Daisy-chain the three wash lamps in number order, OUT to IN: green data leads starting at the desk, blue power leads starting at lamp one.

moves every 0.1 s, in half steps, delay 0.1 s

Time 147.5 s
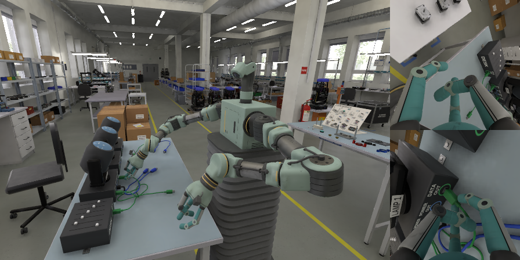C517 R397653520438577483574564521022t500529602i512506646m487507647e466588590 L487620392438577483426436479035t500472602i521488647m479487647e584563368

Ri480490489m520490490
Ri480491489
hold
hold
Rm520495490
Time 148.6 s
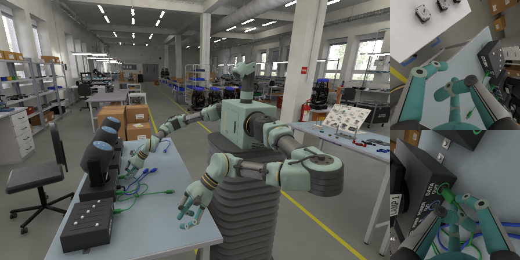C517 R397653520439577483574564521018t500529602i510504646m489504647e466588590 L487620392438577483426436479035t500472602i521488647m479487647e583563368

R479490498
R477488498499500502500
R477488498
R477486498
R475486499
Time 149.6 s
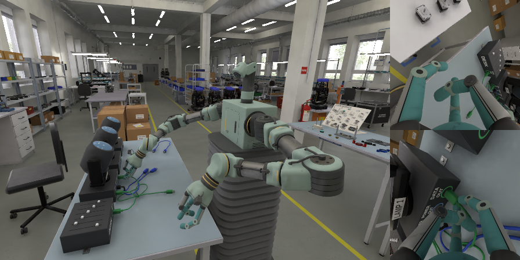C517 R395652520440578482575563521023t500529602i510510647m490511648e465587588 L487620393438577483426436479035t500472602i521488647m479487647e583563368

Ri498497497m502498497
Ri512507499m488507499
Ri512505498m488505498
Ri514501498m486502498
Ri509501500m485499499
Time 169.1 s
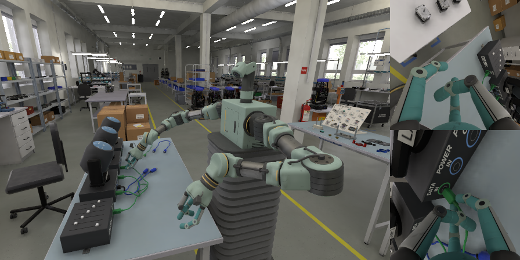C517 R389653551439577483574564521019t500528602i511503647m488504647e472583607 L487620393438577483426436479035t500472602i521488647m479487647e583563368

hold
hold
R490494503
R487494504
R484492502
R481490499
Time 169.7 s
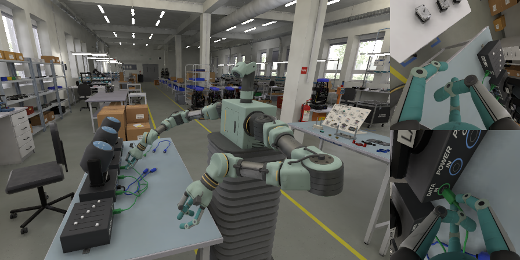C517 R388653551439577483574564521019t500529602i511504647m488506647e472583607 L487620393438577483426436479035t500472602i521488647m479487647e583563368

R480488495
R478488496
R480488495
R479486493
R477486492
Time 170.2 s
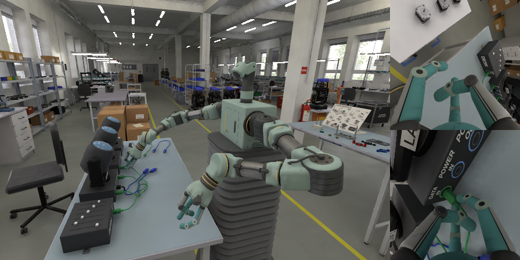C517 R387652551439577483574563521021t500528602i511506648m489509648e471583606 L487620393438577483426436479035t500472602i521488647m479487647e583563368

R475486492
R477486492
hold
hold
hold
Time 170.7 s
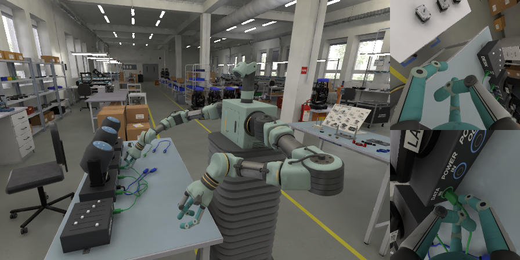C517 R386651551440578483575563522024t500529602i512510648m489512648e470582605 L487620393438577483426436479035t500472602i521488647m479487647e583563368

Ri499499498m501498498
Ri513507500m487507500
Ri512506499m487506499
Ri514505498m484502499
Ri505501500m491499500
Ri499498500m500496500
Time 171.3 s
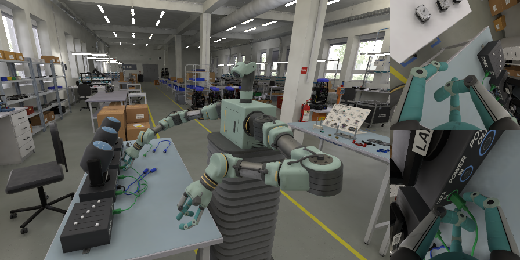C517 R383651549438577483574564521044t500529602i526516647m474518647e470582604 L486621392439577483426436479035t500472602i521488647m479487647e583563368

Ri496497500m504495500
Ri496497499
R501498502m503497499
hold
hold
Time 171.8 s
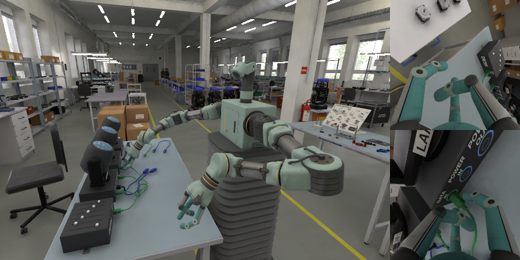C517 R383650550438577483574564521037t500529602i522513647m478513647e470582604 L487620393438577482426436479035t500472602i521488647m479487647e584563368

hold
hold
hold
hold
hold
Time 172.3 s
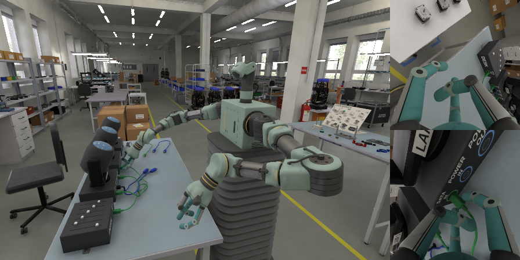C517 R383650550438577483574564521036t500528602i521513647m478513646e470582604 L487620393438577483426436479035t500472602i521488647m479487647e584563368

hold
R502496501
hold
hold
hold
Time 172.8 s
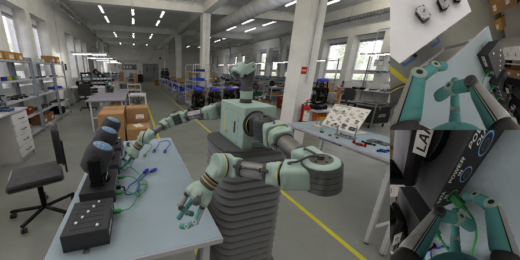C517 R383650550438577483574564521036t500529602i521513647m478513646e470582604 L487620393438577483426436479035t500472602i521488647m479487647e584563368

hold
hold
R514482505
R530466510
R557440520
R581422532
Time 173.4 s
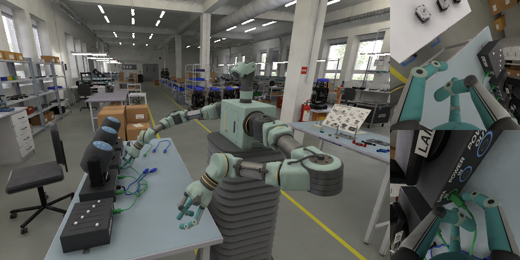C517 R385648550438577483574564521036t500529602i521513647m478513646e472580608 L486620392438577483426436479035t500472602i521488647m479487647e584563368

R601418545
R614422554
R621434562
R623438564
R624442566
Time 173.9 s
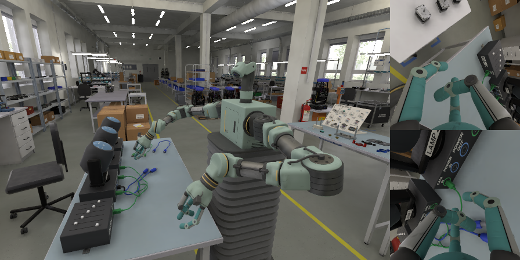C517 R406633560438576483573565521036t500528602i521513647m478513646e484572628 L487620393438577483426436479035t500472602i521488647m479487647e584563368

R624444566
R619448563
R610452559
R587462545
R560472531
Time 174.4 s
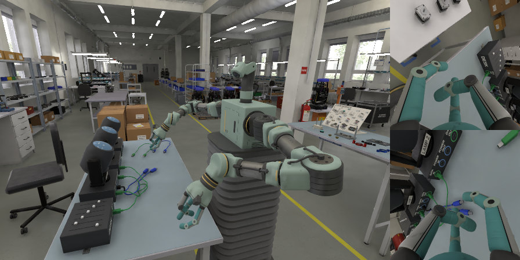C517 R429623572438576483573565521036t500529602i521513647m478513646e503565643 L487620393438577483426436479035t500472602i521488647m479487647e583563368

R534484518498500501500
hold
hold
hold
hold
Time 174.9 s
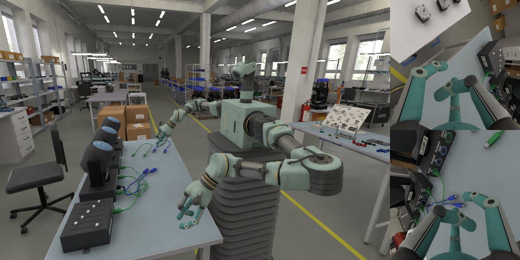C517 R435620575438576482573565521036t500529602i521513647m478513646e507563645 L486620393438577483426436479035t500472602i521488647m479487647e583563368

hold
B500499500
B500495500
B500489500
B500483500
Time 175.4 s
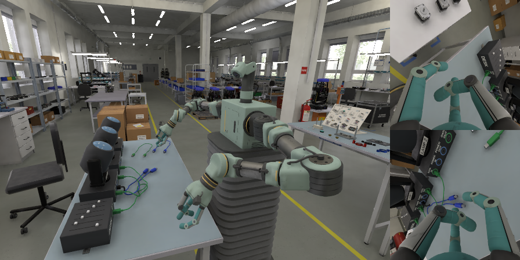C517 R435620576438576482573565521036t500529602i521513647m478513646e507563647 L486621394438577483426436479035t500472602i521488647m479487647e583563370

B500477500
B500471500
B500465500
B500460500
R502498501 B500456500
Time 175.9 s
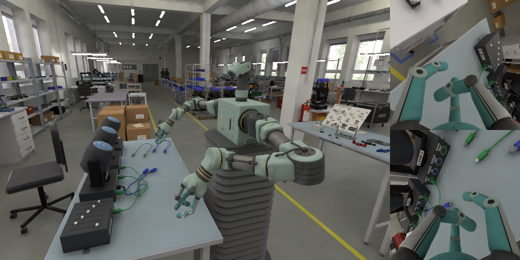C517 R430620592438576482573565521036t500528602i521513647m478513646e502563663 L482620410438577483426436479035t500472602i521488647m479487647e578563385

B500451501
B500447501
B500443500
B500439500
B500436500
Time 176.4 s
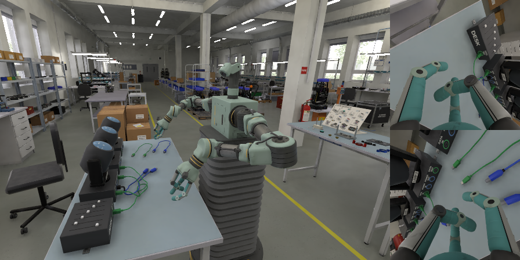C517 R423620619438576482573565521036t500529602i521513647m478513646e494563689 L474620436438577483426436479035t500472602i521488647m479487647e571563412

B500433500
B500432500
B500430501
B500429501
B500427500
